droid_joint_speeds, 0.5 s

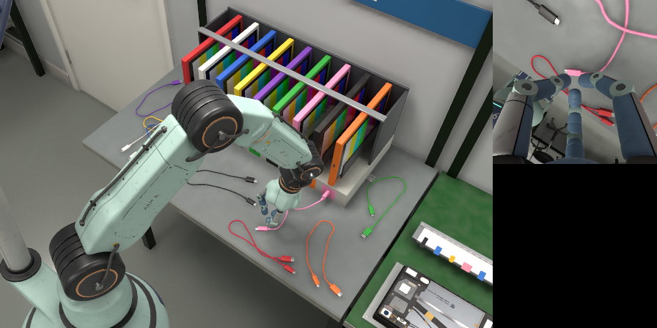R joints 22 38 100 16 50 53, 417 -131 64, -16 24 -96, 3 -97 -25, 12, tips 0 -14 146, 12 7 146, -12 7 146. Torso joints 281. Base. Camera -185 -526 1205, 48 38 -79, 61 -79 -1

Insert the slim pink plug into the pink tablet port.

[0.14, 0.30, -0.45, 0.13, 0.61, -0.63, 0.91, 0.000, -0.006, 0.006, 0.007, 0.006, 0.008, -0.008, 0.004, 0.008, 0.000, 0.000, 0.000, 0.000]
